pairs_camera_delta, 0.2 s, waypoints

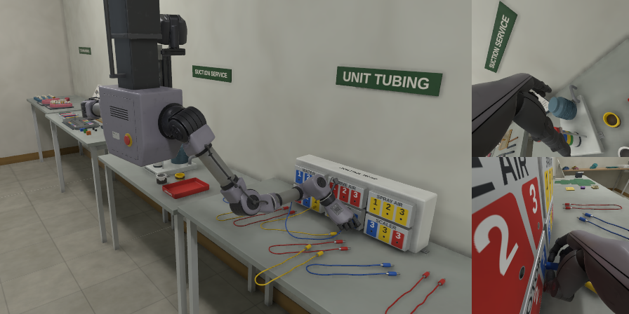R 462 275 1457, 45 68 58, 46 39 -80, 5, tips 14 33 108, 22 62 109, 5 44 70, -11 41 63, -27 38 57. L -366 -197 2014, -19 80 57, -60 37 -71, 96, tips 15 12 123, 26 -105 124, 5 -106 125, -16 -106 122, -40 -102 103. Base. Camera 730, 1 -95 -31

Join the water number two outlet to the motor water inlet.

R: position x=-13 y=+3 z=-11 rotation rx=-1.3 ry=+5.0 rz=+3.0 grip=+6 thumb thumb_x=+1 thumb_y=-5 thumb_z=+0 index index_x=+0 index_y=+2 index_z=+0 middle middle_x=+0 middle_y=-1 middle_z=+4 ring ring_x=+0 ring_y=-2 ring_z=+5 little little_x=+0 little_y=-1 little_z=+2 | L: position x=+0 y=+0 z=+0 rotation rx=-0.7 ry=+0.3 rz=-0.1 | base forward=+0 left=+0 turn_left=+0.0
